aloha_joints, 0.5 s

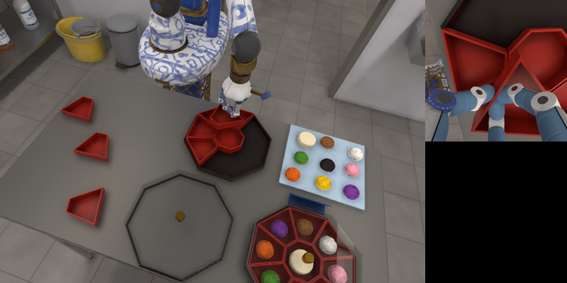R joints -77 31 -33 105 20 51 69, 342 349 88, 0 -1 -100, 83 -56 1, 0, tips 0 -10 144, 5 3 143, -5 4 143. Torso joints 534. Base. Camera 929 418 757, -55 -11 -83, -30 95 7
[-1.340, 0.534, -0.570, 1.831, 0.349, 0.886, 1.205, 0.00, 0.000, -0.010, 0.144, 0.005, 0.003, 0.143, -0.005, 0.004, 0.143, 0.534, 0.000, 0.000, 0.000]

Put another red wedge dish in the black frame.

[-1.412, 0.733, -0.549, 1.517, 0.425, 1.012, 1.542, 0.05, 0.000, 0.006, 0.134, -0.013, -0.007, 0.128, 0.012, -0.007, 0.130, 0.534, 0.000, 0.000, 0.000]
